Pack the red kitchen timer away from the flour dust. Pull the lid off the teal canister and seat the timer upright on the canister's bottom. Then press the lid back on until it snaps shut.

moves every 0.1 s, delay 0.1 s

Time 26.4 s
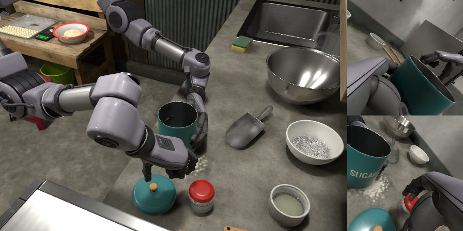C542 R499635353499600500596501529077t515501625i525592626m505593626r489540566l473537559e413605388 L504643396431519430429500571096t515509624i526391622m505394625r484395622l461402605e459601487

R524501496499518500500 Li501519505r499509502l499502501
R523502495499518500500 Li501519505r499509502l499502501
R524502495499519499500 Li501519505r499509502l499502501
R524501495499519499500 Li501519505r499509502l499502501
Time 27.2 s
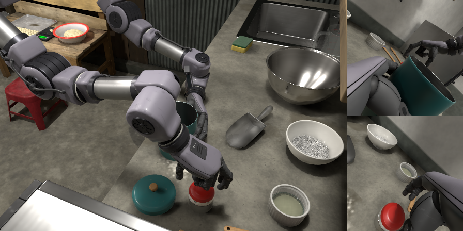C542 R517636349499600500598501481078t515500625i525593626m505593626r489540566l473537559e427597396 L504643396431519430429500571096t516509624i526391622m505394625r484395622l461402605e459601487

Li501519505r499509502l499502501
Li501519505r499509502l499502501
Lt502449500i501519505r499509502l499502501
Li501519504r499509502l499502501
Li501519504r499509502l499502501
R501501499 Li502518504r499509502l499503501
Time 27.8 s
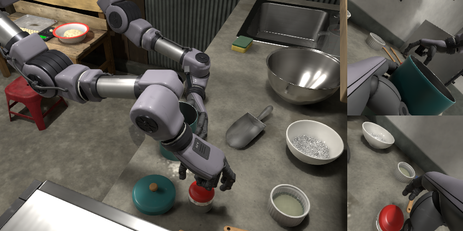C542 R518636349499600500598501479078t515500625i525593626m505593626r489540566l473537559e428597396 L504643396431519430429500571096t516509624i526392622m505394625r484395622l461402605e459601487

Li502518505r499509502l499503501
R500500499500501500500 Li502518505r499509502l498502501
Li502518505r499509502l497497498
R500501500500500500500 Li502518505r499509502l497497498
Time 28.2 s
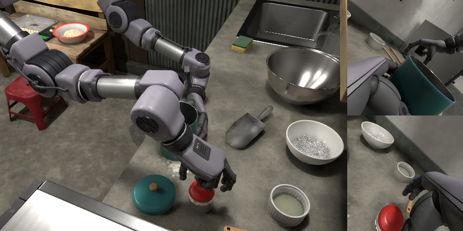C542 R518636349499600500598501478078t515500625i525593626m505593626r489540566l473537559e428596396 L504643396431519430429500571096t516509624i526391622m505394625r484394622l461402605e459601487

R500501501 Li502519505r499509502l499503501
R500507501 Lt502450500i502519505r499509502l499504502
R499515502 Li502519505r499509502l499503501
R499520502 Li502519504r499509502l499501500
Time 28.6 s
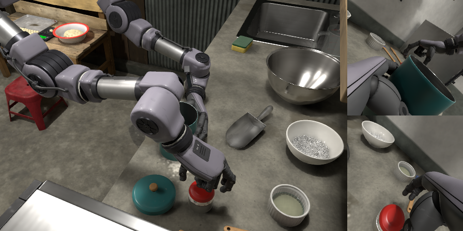C542 R518638349499600500598501478078t515500625i525593626m505593626r489540566l473537559e428597396 L504643396431519430429500571096t516509624i526391622m505394625r484395622l461403606e459601487

R499519502 Li502518504r499509502l499502501
R499517502 Li502518504r499509502l498500500
R499515502 Lt501449500i502517504r499509502l498501500
R499509501 Li502517504r499509502l498503501
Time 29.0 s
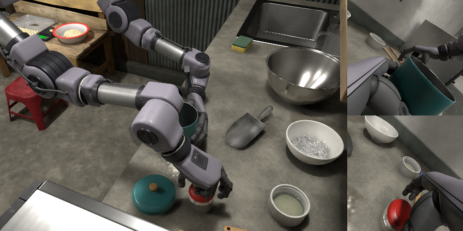C542 R518646350499600500598501478078t515500625i525593626m505593626r489540566l473537559e427598397 L504643396431519430429500571096t516509624i526392622m505394625r484395622l461402605e459601487

R500503500 Li502517505m500524500r499509502l498501500
Li502517505r499509502l497497498
Li502518505r499509502l497497498
Lt501450500i502518504r499509502l499497498
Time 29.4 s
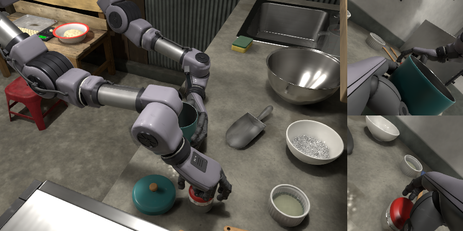C542 R518647350499600500598501478078t515500625i525593626m505593626r489540566l473537559e426598397 L504643396431519430429500571096t516509624i526391622m505394625r484394622l461400604e459601487

Li502518504r499509502l499498499
Rt500502500i500497500m500497500 Li502517504r499509502
Rt500503500i500496500m500495500 Li502517504r499510502
Rt500503500i500496500 Li502517504r499510502
Rt500503500i500496500m500495500 Li502517504r499510502l500501500
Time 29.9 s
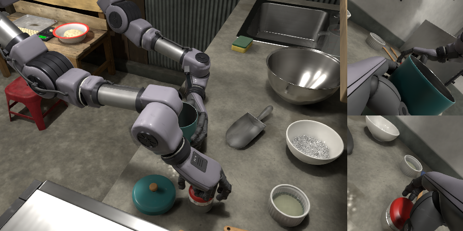C542 R518647350499600500598501478074t515502625i524590626m505590626r489540566l473537559e426598397 L504643396431519430429500571096t515509624i526392622m505394625r484394622l460397603e459601487

Rt500503500i500496500m500495500 Li502517504r499510502
Rt500503500i500496500m500495500 Li502517504r499510502
Rt500503500i500496500m500495500 Lt502450500i502517504r499510502l499499500
Rt500504500i500496500m500500499 Li502517504r499510502
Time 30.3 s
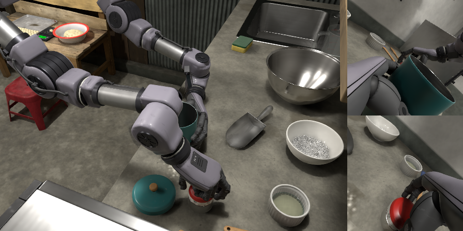C542 R518647350499600500598501478066t515505625i524585626m505585626r489540566l473537559e426598397 L504643396431519430429500571096t515509624i526392622m505394625r484394622l460398603e459601487

Ri500496500m500501500 Li502517504r499510502
Rt500504500i500495500m500502500 Li502517504r499510502l500502501
Rt500504500i500495500 Li502517504r499510502l500503501
Rt500504500i500501500 Li502517504r499510502l500502501
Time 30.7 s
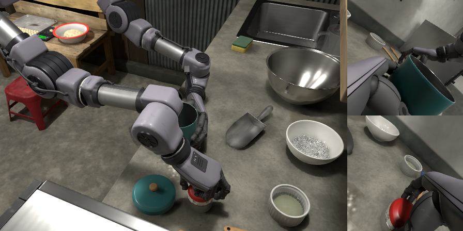C542 R518647350499600500598501478060t515509625i524581626m505585626r489540566l473537559e426598397 L504643396431519430429500571096t515509624i526392622m505394625r484394622l460398603e459601487

Rt501516498i499492499m500492498r500500499l500500499 Li502517504r499510502l499499499
Rt502533493i499483497m500483496r500500497l500500498 Li502517504r499510502l499498499
Rt504545487i498475495m500477494l500500497 Li502517504r499510502
Rt504544487i498475495r500500497 Li502517504r499510502
R500494500t505546485i498472494m500476494r500500497l500500498 Li502517504r499510502
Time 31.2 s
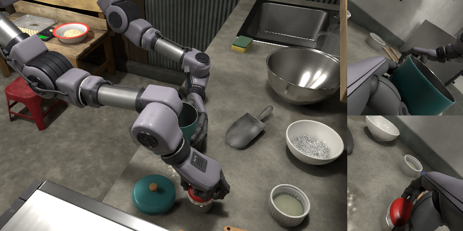C542 R518647350499600500598501478054t514513624i524581625m505582625r489540563l473537558e426598397 L504643396431519430429500571096t515509624i526392622m505394625r484394622l460398603e459601487

R501483501l500500498 Li502517504r499510502
R502472502r500500497l500500498 Li502517504r499510502
R503465505 Li502517504r499510502
R503468506t506547484r500501497l500501498 Li502517504r499510502
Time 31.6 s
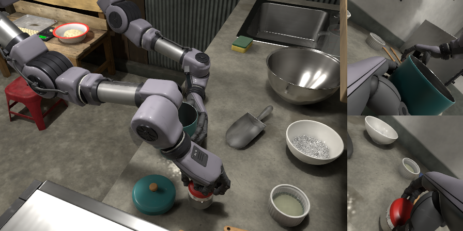C542 R518641350499600500598500478054t514512625i523580625m505582625r489540560l473537555e427598397 L504643396431519430429500571096t515509624i526392622m505394625r484394622l460398603e459601487

R503476506 Lt503450500i502517504r499510502
R502486504 Li502517504r499510502
Rm500476493r500501499l500501498 Li502517504r499510502
Li502517504r499510502
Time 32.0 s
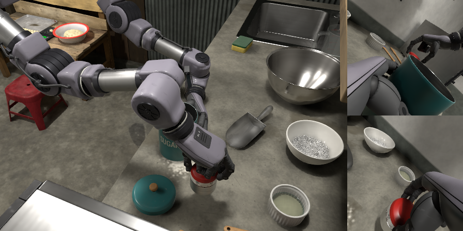C542 R519631353499600500598501478054t514513625i523580625m505582625r488541557l473538553e428597399 L504643396431519430429500571096t515509624i526392622m505394625r484394622l460398603e459601487

Li502517504r498510502
Li502517504r498510502
R501497504503500500500r500501499l500501499 L503495505502500500500i502517504r498510502
R503493512508499499500 L507486514504500500500i503517504r498510502
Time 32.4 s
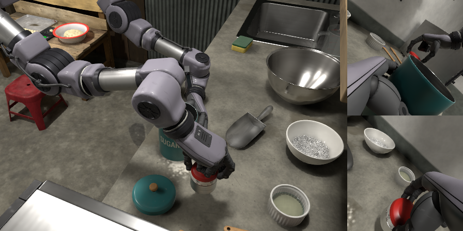C542 R519631353499600500598501478054t514513625i523580625m505582625r488542556l472539551e428597399 L504643396431519431429500571096t515509624i526392622m505394625r484394622l460398603e459601487

R505489519512499498500 L514480526508500500500i503517504r498510502
R505488524515498498500 L520480537513501500500i503517504r498510502
R506488526517498497500 L523483542516501499500i503517504r498510502
R506488527518498497500 L523484543517502499500i503517504r498510502
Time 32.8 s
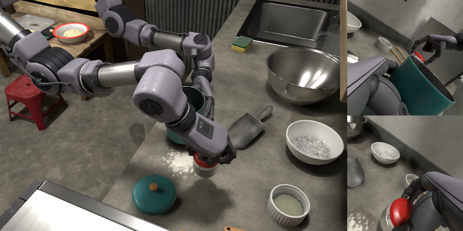C542 R521627362502598518598502481054t514513625i523580625m505582625r488543556l472540550e429596398 L510636409431529434429490570096t515509624i526392622m505394625r484394622l460398603e454607492

R505488527518498498500 L522485540518502500500i503517504r498510502
R506488527517498498500 L521485533518502500500i503517504r498510502
R506489526517498497500 L517486525518502499500i503517504r498510502
R506490526518498497500t507547484 L515488521519502499500i503517504r498510502
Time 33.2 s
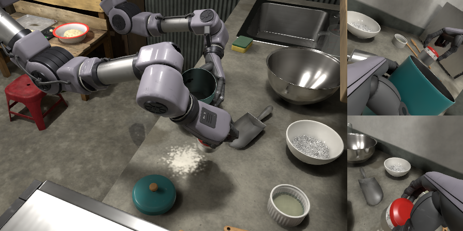C542 R523622374504591542599503484054t514513625i523580625m505582625r488543556l472540550e429595397 L519631425430545445431473566096t515509624i526392622m505394625r484394622l460398603e459606497

R506490527518498497500 L513488517519501499500i503517504r498510502
R506490527518498498500 L512488513519501500500i503517504r498510502
R505491528518498498500 L511488512519502500500i503517504r498510502
R506492526517498497500 L511489511518503499500i503517504r498510502
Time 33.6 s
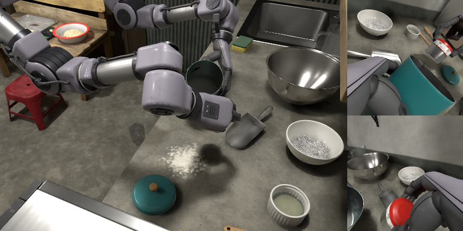C542 R525618387506577563599503487054t515513625i523580625m505582625r488543556l472540550e429596397 L524627432429558460431456557096t515509624i526392622m505394625r484394622l460398603e464600494

R506491528518498497500 L511489511518502499500i503517504r498510502
R506491527518498498500 L511490511519502499500i503517504r498510502
R506491527518498498500 L511489511519502499500i503517504r498510502
R506492527517498497500 L511489511519502499500i503517504r498510502
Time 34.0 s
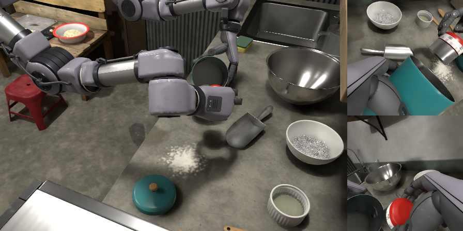C542 R528613399506559581600502491054t515513625i523580626m505582625r488543556l472540550e429596398 L528623438429567478432443545096t515509624i526392622m505394625r484394622l460398603e470591488

R505493525515498497500 L509491510516501499500i503517504r498510502
R503495518511499498500 L507493507512501500500i503517504r498510502
R502496510507500499500 L504495504508501500500i503517504r498510502
L502497502i503517504r498510502
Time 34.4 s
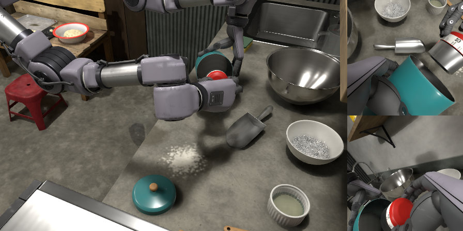C542 R529610408506542590600501494054t515513625i523580626m505582625r488543556l472540550e429597401 L532620442429570493432435533096t516509624i526392622m505394625r484394622l460398603e474581484

R501499501501500500500 Li503517504r498510502
Li503517504r498510502
Li503517504r498510502
Lt502451500i503517504r498510502
Li503517504r498510502
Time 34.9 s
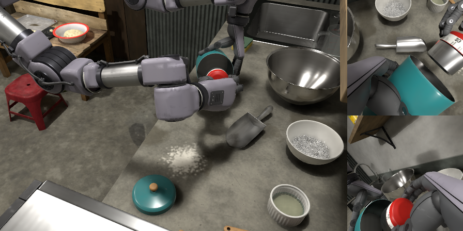C542 R530610409506541591600501493054t515513625i523580626m505582625r488543556l472540550e429597401 L532620443429571495432434533096t516509624i526392622m505394625r484394622l460398603e475579483

L501500499i503517504r498510502
Li503517504r498510502
Li503517504r498510502
Li503517504r498510502
Li503517504r498510502
R500500501501500500500 L501499500501500500500i503517504r498510502
R500506506503500500500 L501499500503500500500i503517504r498510502
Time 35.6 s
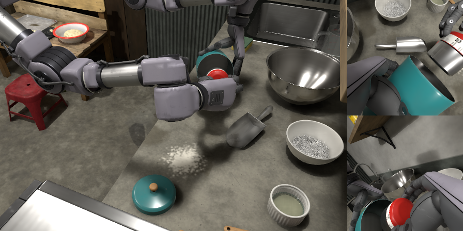C542 R530610409506541591600501493054t515513625i523580626m505582625r488543556l472540550e429597401 L532620443429571495432434533096t516509624i526392622m505394625r484394622l460398603e475579483

R501513512504499500500 L500499499504500499500i503517504r498510502
R501516516504499500500 L500499499503500499500i503517504r498510502
R501514516504500499500 Li503517504r498510502
R501511514 Li503517504r498510502
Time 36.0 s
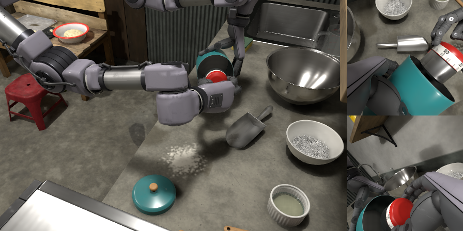C542 R530615414505536593600501494054t515513625i523580626m505582625r488543556l472540550e429598403 L532620443430571498431433530096t516509624i526392622m505394625r484394622l460398603e475577482

R501508512502500500500 Li503517504r498511502
R501506511 Li503517504r498511502
R501506512 Li503517504r498510502
R501506512 Li503517504r498510502
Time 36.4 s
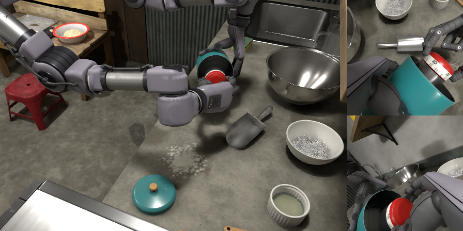C542 R530618419505534594600501494054t515513625i523580625m505582625r488543556l472540550e428600406 L532620442430571498432433530096t516509624i526392622m505394625r484394622l460398603e475577482

R501505511t504536491i498479496m500482496 Li503517504m500525500r498511502
Rt501513499i499493499m500494499 Li503517504r498511502
R500501502t499500500i500501500m500501500 Li503517504r498511502
Rt499500500 Lt501451500i503517504r498511502
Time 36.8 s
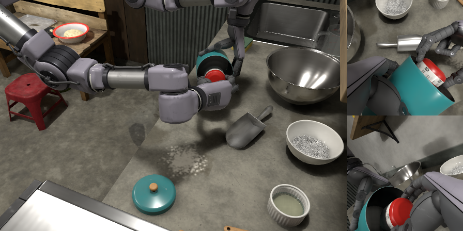C542 R531620423505534594600501494055t516511625i524580625m505582625r488543556l472540550e428601409 L532620443430571498432433529096t516508624i526392622m505394625r484394622l460398603e475577482

Rt500501500i500501500m500501500 Li503517504r498511502
Rt500501500i500501500m500501500 Li503517504r498511502
Rt500499499i500503500m500504500 Li503517504r498511502
Rt500495499i501507500m500508500r500499503l500499503 Li503517504r498511502
Rt500491499i501508500m500513500r500497506l500499504 Li503517504r498511502
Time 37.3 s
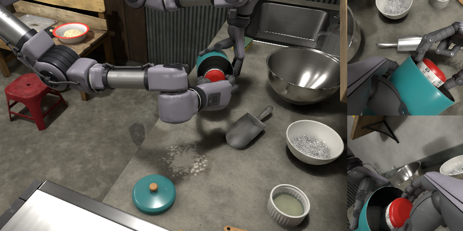C542 R531620423505534594600501494059t515509625i524583625m505583625r488543556l472540550e428601409 L532620443430571498431433529096t516508624i526392622m505394625r484394622l460398603e475577482

Rt500495500m500514500r500497507l500499505 Li503517504r498511502
Rt499498500i500501500m500514500r500498506l500499505 Li503517505r498511502
Ri500498500m500511500r500500504l500499504 Li503517505r498511502
Rt499501500i500501500m500501500r500500503l500499504 Li503517505r498511502
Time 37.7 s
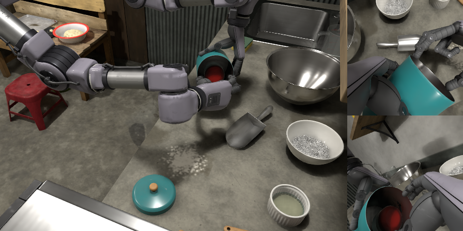C542 R531620423506534594600501494074t516505624i524590626m505595625r489540563l473538556e428601409 L532620443430571498431433529096t515508624i526392622m505394625r484394622l460398603e475577482

Rt500513500i500495500m500490500r500500501l500500501 Li503518504r498511503
Rt501528498i499488500m500482500r500500498l500500498 Li503518504r498511503
Rt503539492i498479499m500477498r500500497 Li503518504r498512503
Rt500489500i500502500m500496500r500500501l500500501 Li503517504r498512502
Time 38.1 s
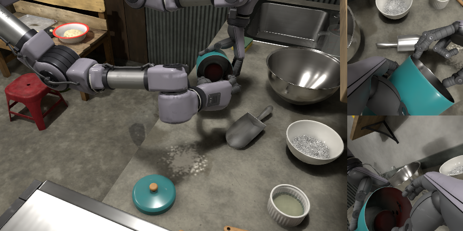C542 R531620423506534594600500494058t515517624i524586625m505592625r489540565l473538558e428601409 L532620443430571498432433530096t514508624i526392622m505394625r484394622l460398603e475577482

Rt499475502i501510500 Lt505451500i503516504r498512502
Li503516504r498512502
Rr500500501 Li503516504r498512502
Rm500496501 Li503517504r497512502
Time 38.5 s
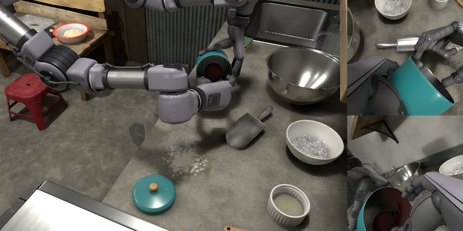C542 R531620423506534594600501494066t515508624i524586625m505591625r489540566l473538559e428601409 L532620443430571498432433530096t514508624i526393622m505394625r484394622l460398603e475577482

R500499499i500503500 L501499500500500500500i503517504r497511502
R499495487t500497500i501506500m500498501 L501499500497500500500i503517504r497511503
R497490472499499500500t500503500i500499500m500499500 L501498500495500500500i503517504r497512503
R493488458495498499500t500507500i499493500m500501499 L501499501494500501500i503517505m499525501r497512503
